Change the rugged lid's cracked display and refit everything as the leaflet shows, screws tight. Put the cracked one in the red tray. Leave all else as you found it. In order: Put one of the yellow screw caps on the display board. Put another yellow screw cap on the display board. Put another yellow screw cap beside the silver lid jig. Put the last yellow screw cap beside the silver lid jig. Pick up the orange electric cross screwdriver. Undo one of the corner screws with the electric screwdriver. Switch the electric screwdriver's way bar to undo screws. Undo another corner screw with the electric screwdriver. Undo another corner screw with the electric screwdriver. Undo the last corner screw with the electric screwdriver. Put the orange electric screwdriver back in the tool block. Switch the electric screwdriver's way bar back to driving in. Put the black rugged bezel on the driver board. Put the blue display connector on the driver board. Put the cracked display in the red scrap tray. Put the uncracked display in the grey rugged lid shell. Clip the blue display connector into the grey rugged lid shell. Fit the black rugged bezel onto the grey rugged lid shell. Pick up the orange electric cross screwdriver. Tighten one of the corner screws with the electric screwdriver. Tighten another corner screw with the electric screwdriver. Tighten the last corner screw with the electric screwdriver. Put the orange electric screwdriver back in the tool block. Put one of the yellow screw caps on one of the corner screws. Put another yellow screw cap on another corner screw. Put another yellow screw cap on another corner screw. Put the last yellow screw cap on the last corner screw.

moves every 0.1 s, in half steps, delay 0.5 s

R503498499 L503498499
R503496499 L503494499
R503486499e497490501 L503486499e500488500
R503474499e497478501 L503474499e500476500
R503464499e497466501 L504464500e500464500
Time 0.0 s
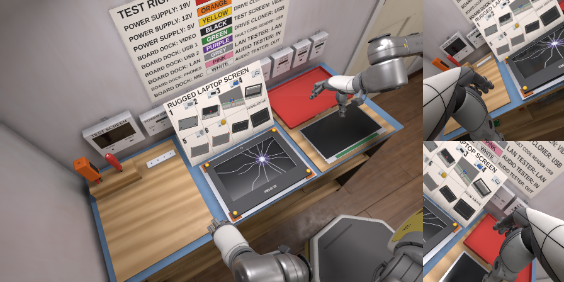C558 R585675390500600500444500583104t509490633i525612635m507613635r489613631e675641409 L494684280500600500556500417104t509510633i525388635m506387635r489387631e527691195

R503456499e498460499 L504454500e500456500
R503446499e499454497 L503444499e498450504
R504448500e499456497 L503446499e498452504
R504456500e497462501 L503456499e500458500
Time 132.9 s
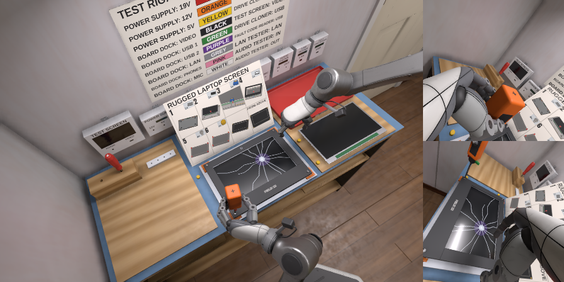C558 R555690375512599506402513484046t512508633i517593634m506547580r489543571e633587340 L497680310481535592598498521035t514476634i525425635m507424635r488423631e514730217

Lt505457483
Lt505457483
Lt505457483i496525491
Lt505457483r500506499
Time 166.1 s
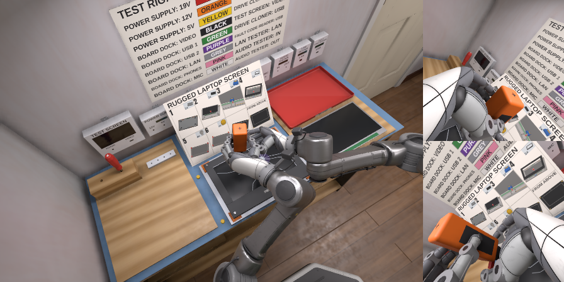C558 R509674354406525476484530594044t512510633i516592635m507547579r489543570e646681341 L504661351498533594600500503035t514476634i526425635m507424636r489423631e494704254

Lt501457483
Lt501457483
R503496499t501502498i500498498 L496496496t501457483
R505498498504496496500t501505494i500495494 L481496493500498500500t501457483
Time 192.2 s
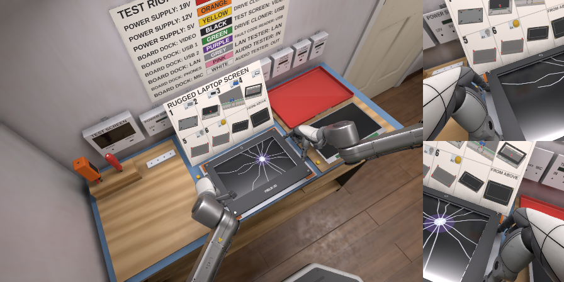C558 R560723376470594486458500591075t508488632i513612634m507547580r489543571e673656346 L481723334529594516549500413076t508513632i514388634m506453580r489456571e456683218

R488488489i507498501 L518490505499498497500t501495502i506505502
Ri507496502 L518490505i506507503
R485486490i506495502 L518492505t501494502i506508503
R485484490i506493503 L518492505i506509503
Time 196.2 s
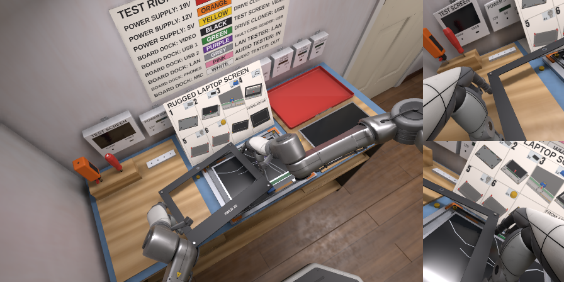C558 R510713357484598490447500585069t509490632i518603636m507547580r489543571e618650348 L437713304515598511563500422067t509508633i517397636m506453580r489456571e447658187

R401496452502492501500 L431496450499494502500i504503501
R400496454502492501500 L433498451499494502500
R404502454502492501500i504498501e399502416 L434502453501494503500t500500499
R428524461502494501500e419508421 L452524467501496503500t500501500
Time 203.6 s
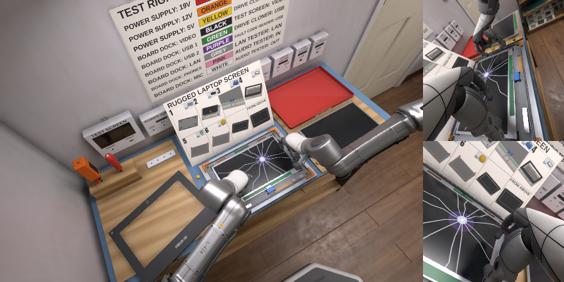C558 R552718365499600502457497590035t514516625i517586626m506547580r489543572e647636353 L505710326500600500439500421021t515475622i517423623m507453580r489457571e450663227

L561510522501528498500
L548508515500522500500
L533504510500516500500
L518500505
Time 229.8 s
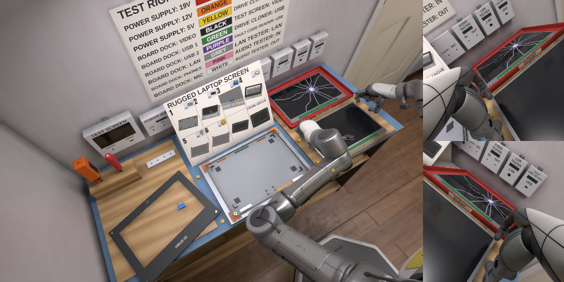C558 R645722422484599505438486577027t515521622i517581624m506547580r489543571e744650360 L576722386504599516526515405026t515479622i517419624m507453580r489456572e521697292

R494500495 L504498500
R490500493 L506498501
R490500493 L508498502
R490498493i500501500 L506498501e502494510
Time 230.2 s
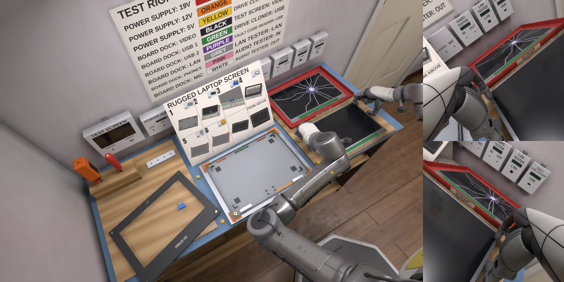C558 R645726422484599505438486577027t515521622i517580624m506547580r489543571e744653360 L577726386504599516526515405026t515479622i517420624m507453580r489456572e521699290

R490496493 L506496501
R491492491t500502500 L506492501
R493488492 L505488498t500498501
R493484492t501504500i500499500 L505484498
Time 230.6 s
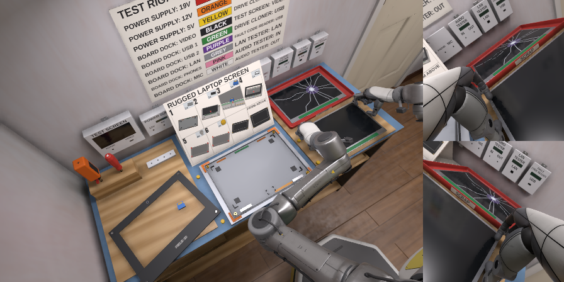C558 R644726421484599506438486577028t515520622i517580624m506547580r489543571e744654360 L577726387504599516526515405028t515480622i517420624m507453580r489456572e522699291

R494472495t501505500 L505472498t501495500
R494462495t501506500 L505462498
R494456495t500504500i500499500e496468509 L504456500t501494499
R492454494t501507499i501494499m500500499r500500498e496466509 L504454500t501493499
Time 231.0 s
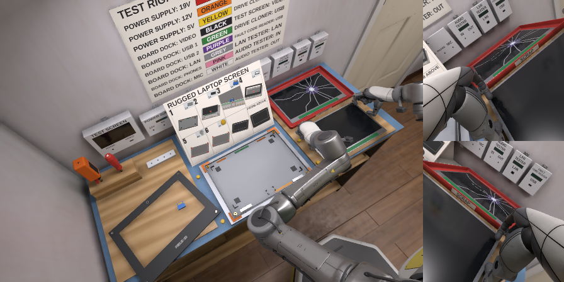C558 R644725421485599505438486577031t514517622i517581624m506547580r489543571e744653360 L578725387504599516525514404030t514482622i517420624m507453580r489456572e521698292

R492460494t501511498i502490497m500500496r500500497e497478505 L504458500
R492466494t501514497i502490497r500500497 L505466498t501493498
R492478494t500502499i499506501m500500502r500500502 L507478499t500495499i500504499r500500499
R492488494t500499499 Lt500491499i501509498m500500497r500500497
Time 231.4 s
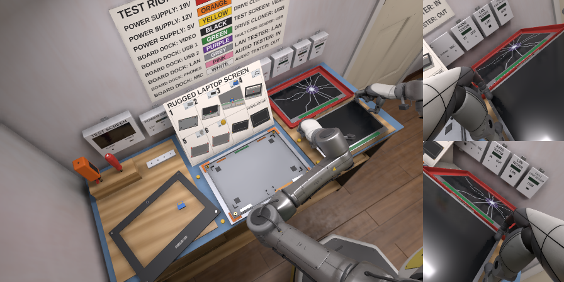C558 R644720421485599505438486577030t514518623i517580624m506547580r489543571e744650360 L578720387504599516525514404030t514482623i517420624m507453580r489456572e521696293

Lt501486497i502512496
Ri499504501 Lt500498499i499496501m500500501r500500501
hold
Rt501506499
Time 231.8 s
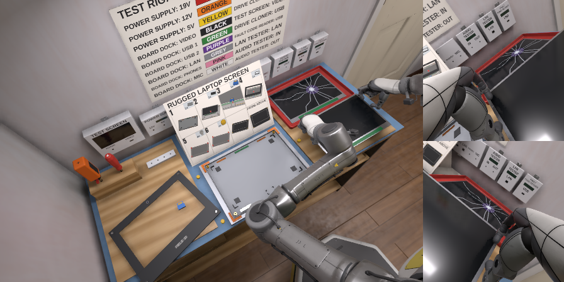C558 R644713421485599505438486577021t515522622i518572622m506547577r489543569e745643360 L577713387504599516525515404029t514482623i517420623m507453580r489456571e520693295

Rt501506499 B499502500
Rt501507499 Li500499500 B496510500
Lt501495499 B492523500
Rt501507499i500499500 Lt501494499 B487536499
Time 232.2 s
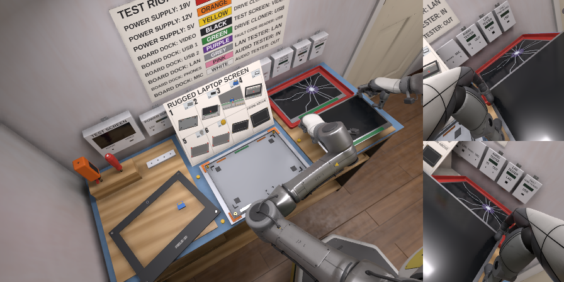C558 R644713421485599505438486577032t514517622i516581624m506547580r489543572e745643360 L578713387504599516525514404027t514481623i517422623m507453580r489457571e520693295

B483547499
Rt501507499 Lt501493499 B480554499
Rt501507499 B479557499
Rt501507499 Lt501493499 B479556499
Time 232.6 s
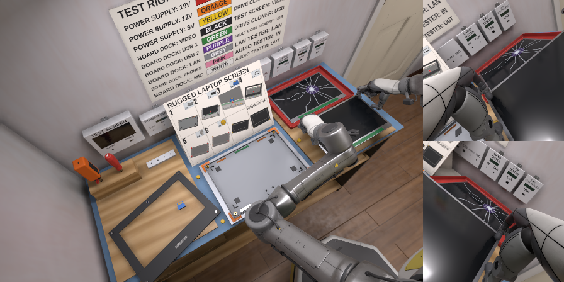C558 R642714418484599505438486577030t514518622i516582624m506547580r489543572e742643357 L575713384504599516525514404030t514483622i517420624m507453580r489456571e517693292

Rt501507499 Lt501492499 B481552499
Ri500499499 B484543500
B488532500
Rt501507498 Lt501493499 B493518500
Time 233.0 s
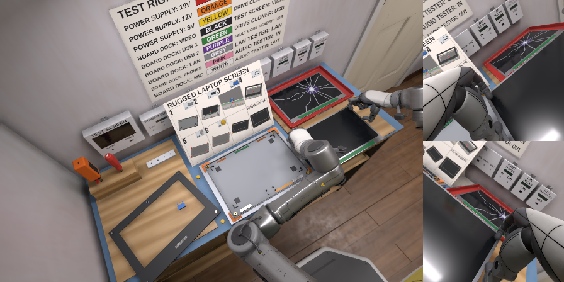C558 R625712400485599506438486577029t515520622i516581624m506547580r489543572e726643340 L559713366504599516525515404029t514482622i517419624m507453580r489456571e501693275

hold
Lt501492498
Ri500500501
hold
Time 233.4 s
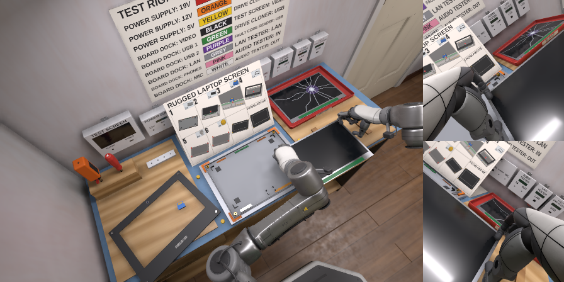C558 R612712386485599506438486577027t515520622i517580623m506547580r489543572e713643325 L545713352505599516525515404028t515480622i517419624m507453580r489456571e488693261

hold
Rt501507499
Ri500501500
R492496494
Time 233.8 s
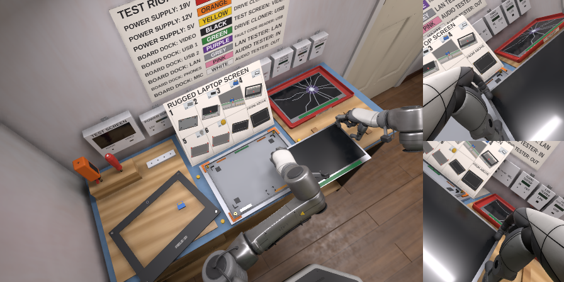C558 R612713385485599505438486577027t515521622i517580623m506547580r489543572e712643324 L545713352504599516525514404027t515479622i517419624m507453580r489456571e487693260

hold
hold
R478494491 L492494498
R460494491 L476494499
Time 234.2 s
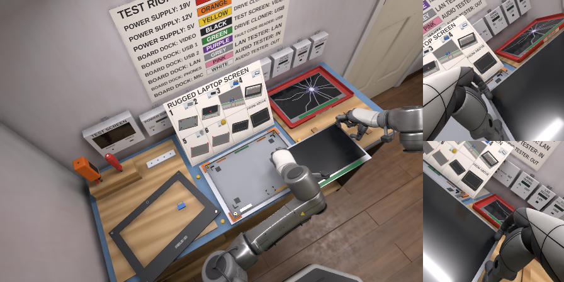C558 R612713385485599506438486577027t515521622i517580624m506547580r489543572e712643324 L545713351504599516525514404027t515479622i517419624m507453580r489456571e487693260

R433494491 L450496497t501494499
R411494491 L428496497
R396494488 L414496497
R392494488 L410494497e452480462
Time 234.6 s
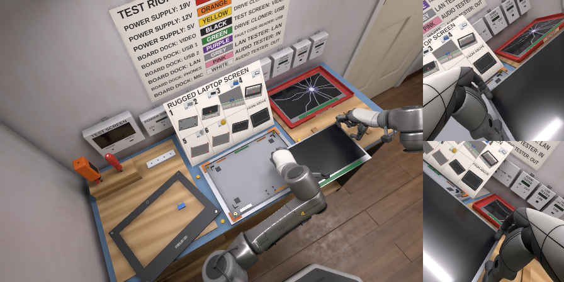C558 R612713385485599506438486577027t515521622i517581623m506547580r489543572e712643324 L545713351504599516525515404026t515479622i517419624m507453580r489456571e487693260

R392494488t501506498 L410494497e452476462
R392494488 L411494495
R392494488i500499500e406536540 L411494495
R392494488t501506499e403530536 L410494497
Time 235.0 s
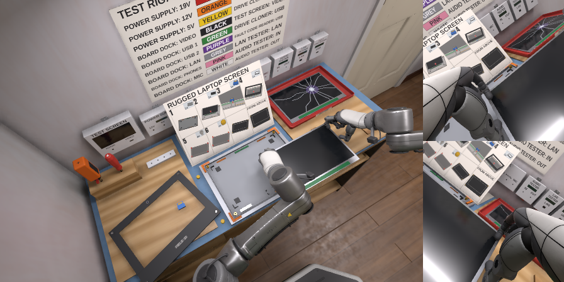C558 R596713384485599505438486577027t515521622i517581623m506547580r489543572e702651331 L529713350504599516525514404026t515479622i517419624m507453580r489456571e478691252

R392494488t501506499e401526533 L409494499
R394496487 L411496498
R399502487 L417504496
R410510488 L428512497t501494499
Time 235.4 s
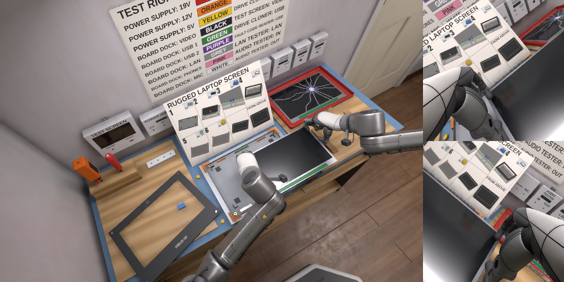C558 R576713384485599505438486577027t515521622i517581623m506547580r489543572e686659339 L509713350504599516525514404027t515479622i517419624m507453580r489456571e468686242

R440518490 L458520499
R471522490i499500501 L488522501
R491514491 L508514502
hold
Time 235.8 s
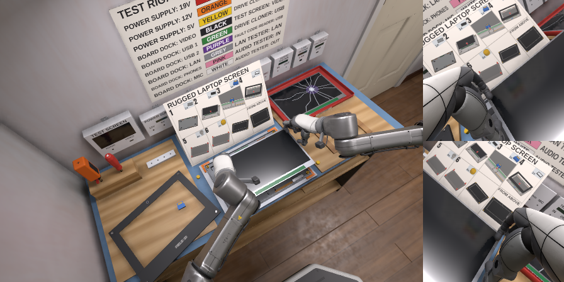C558 R555714383485599505438487577027t515521622i517580623m506547580r489543572e667664345 L488714349504599516525514404027t515479622i517419624m507453580r489456571e461681234

R493496492i499501500
hold
R492496494
hold
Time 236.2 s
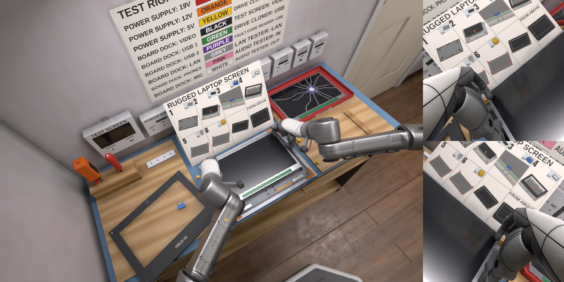C558 R548718382485599505438486577027t515521622i517580624m506547580r489543572e660669345 L481718349504599516525514404027t515479622i517419624m507453580r489456571e460682231

hold
Ri500501499
R493498492 L512498504
R494506495 L512506504
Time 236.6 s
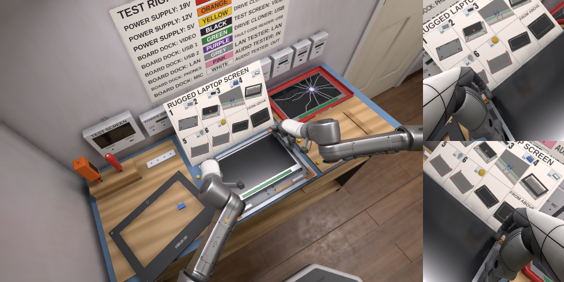C558 R548719382485599506438486577027t515521622i516581624m506547580r489543572e660669344 L481719348504599516525514404027t515479622i517419624m507453580r489456571e460682231

R493514496 L513514505
R493516496498502499500i500499500 L513518505499498497500
R494516495496502500500 L511516505497498496500
R492512494496502500500 L510512503
R493508492496502500500 L512508504499498497500
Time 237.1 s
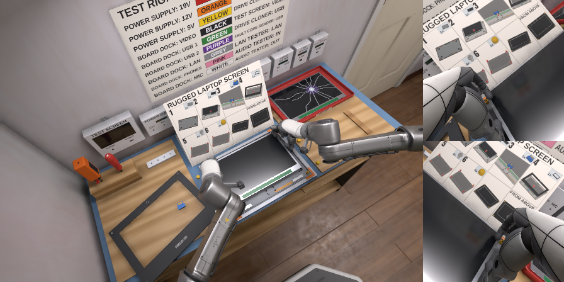C558 R548720383485599506438486577028t515521622i517581623m506547580r489543572e660669344 L481719349504599516525514404027t515479622i517419624m507453580r489456571e460683231

R493504492i500500501 L511504501498498499500
R494504490t501507499 L511502501t501494499
R494504490498502499500 L513502502499498497500
R495504488 L513502500
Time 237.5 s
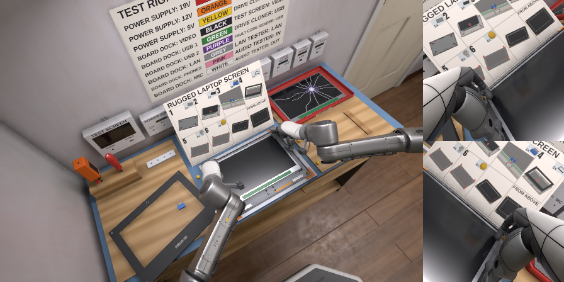C558 R549724383486599504438488577027t515520622i517581623m506547580r489543572e660671344 L482724349505599514525513404027t515479622i517419623m507453580r489456571e461684232

R496506487e490498502 L513502497
R496506485 L515502496t501495499
R497506483 L516502495
R497506483 L516502495
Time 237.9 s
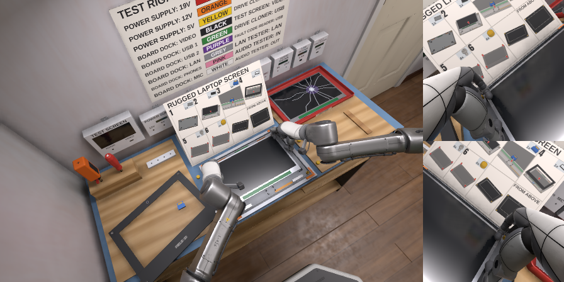C558 R549724383486599503438489578027t515521622i517581623m506547580r489543572e659671344 L482724349505599514525512404027t515479622i517419623m507453580r489456571e462684232

R496500487t501505499 L515498496
R496500485 L515496496
R495500484t501504499 L515496496
R496500485t501503499 L515496496
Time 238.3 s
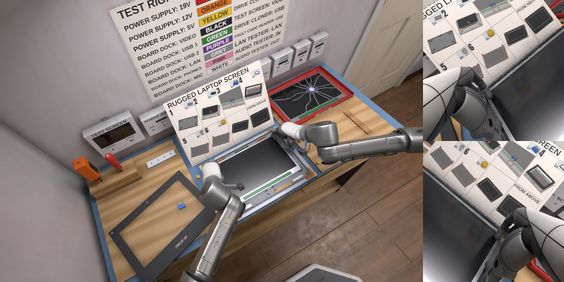C558 R549724382486599503438489578027t515521622i517581623m506547580r489543572e660670344 L482724348506599514525512404027t515479622i517419623m507453580r489456571e462685231

R498500486t500502499i499498500 L513496496t500498500
R499500488t500500499 L509496496t500499500e499496506
R503500490i500497501 L506496496t500501500
R504498493t500498500 L503496495t500502500
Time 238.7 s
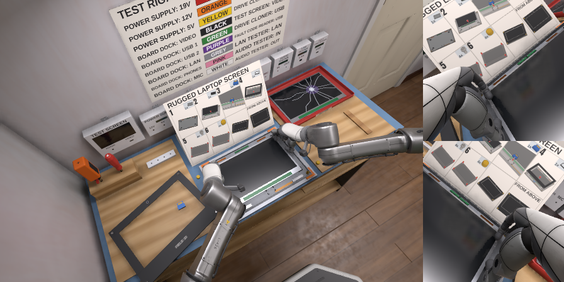C558 R550725381486599503438489578025t515524622i517582623m506547580r489543572e661671344 L482725347506599513525511404024t515477622i517419623m507453580r489456571e461685230

R505496494t500497500 L502494496t500503500
R504486496t499496499i500497500 L501482498
R503468499502500501500t499496499i500497500 L500464500504500502500t500503500
R498456504504500502500i500500499 L499456502t500502500
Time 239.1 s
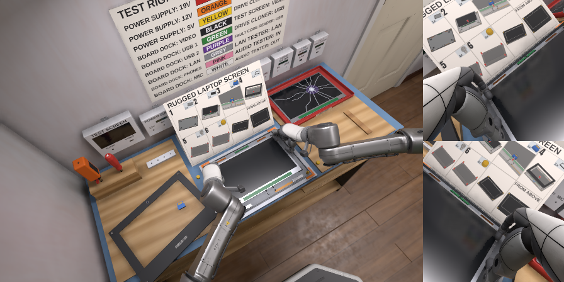C558 R550725381486599503438489578023t516525622i516582623m506547580r489543572e662671343 L482725346506599513525511404023t515475622i517419624m507453580r489456571e460684230

R498458504504500502500t500499501i500501500 L498460504504500502500
R499470502i500502500 L499470502
L500484500501500503500
R500494500
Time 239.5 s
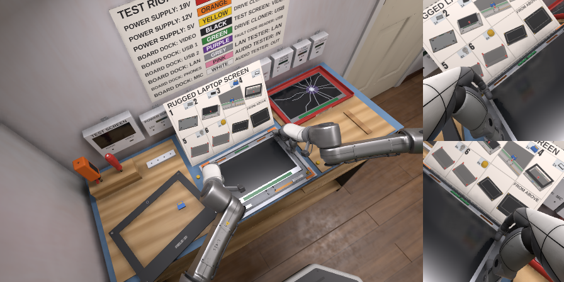C558 R551722381485599504438488578025t515522621i517579624m506547580r489543572e662670344 L482722346506599515526513404025t515478622i517419624m507453580r489456571e460683229

hold
R501498498
hold
hold
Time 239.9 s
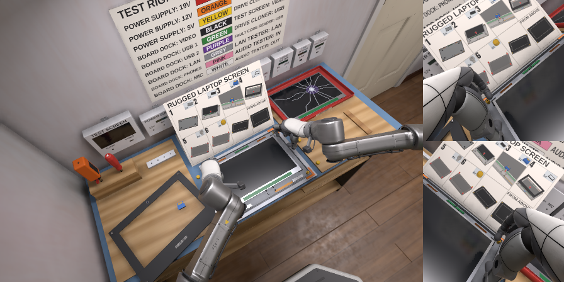C558 R550716381484599505438486578027t515521622i517580624m506547580r489543572e662667345 L482716347505599516525514404027t515479622i517419624m507453580r489456571e459681230

R503498499 L503498499
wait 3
R502500487499504497500 L499482497500502500500
R503500477498510495500 L496468494500506500500
R503500468499512493500 L484468487499516502500
R503500463497514492500 L473476482498528504500
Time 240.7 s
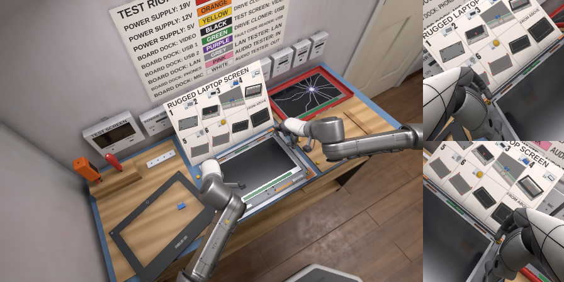C558 R550716382485599505438486578027t515521622i517581624m506547580r489543572e662667345 L482716347504599516525514404027t515479622i517419624m507453580r489456571e459681230

R501502462497514492500e478500504 L466486478498534504500
R503502463497516492500 L464496478496536503500
R503502463496516489500 L464500478496536503500
R503500463496514489500 L463498479498536504500
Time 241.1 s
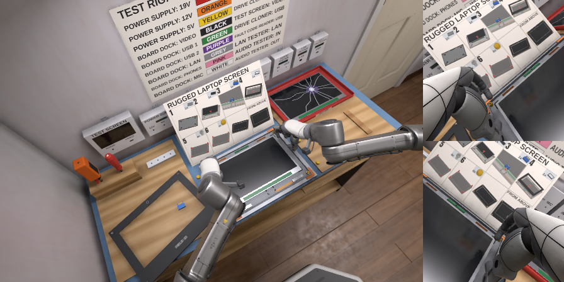C558 R551716378488599505442489581027t515521622i517581624m506547580r489543572e661668345 L481711346505599515520514403027t515479622i517419624m507453580r489456571e456677229

R503500468497512492500 L464500478498536504500
R503500472498510495500 L464498478496536503500
R502500483497506496500 L464500478496534503500
R503498495499502497500 L466498478496534503500
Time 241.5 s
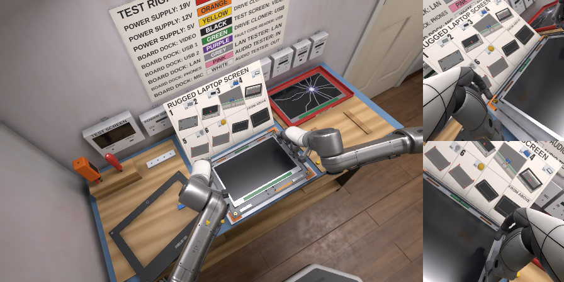C558 R552717370494600504452494587027t515521622i517581624m506547580r489543572e657669345 L473710342505599512494512401027t515479622i517419624m507453580r489456571e451667224

L466500478496536504500
L466498478497536505500e501484516
L468498479497536505500
L466500478496536504500
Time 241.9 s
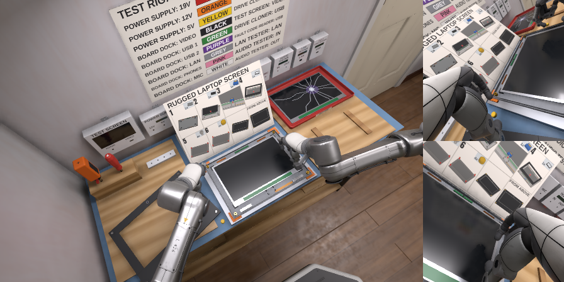C558 R552717365499600502458497591027t515521622i517581624m506547580r489543572e653670345 L465711337505599509468510406027t515479622i517419624m507453580r489456571e448658222

L468500479496536504500
L469500478496536504500
L469500478496538504500
L466502478496536504500
